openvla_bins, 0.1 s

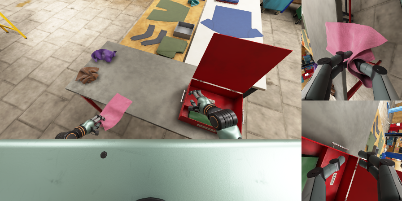R 240 -16 643, -16 -38 91, -14 -91 -40, 30, tips 0 -24 145, 12 23 147, -12 23 146. L -328 131 749, 32 -22 92, -33 88 33, 0, tips 0 5 143, 12 -6 145, -12 -7 144. Base. Head 0 63. Camera 1638, 0 -45 -89

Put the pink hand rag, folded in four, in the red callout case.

128 128 128 128 128 128 60 128 128 128 128 128 128 128 128 128 128 128 127 127 127 128 0 128 128 128 128 128 128 128 128 128 128 128 128 128 128
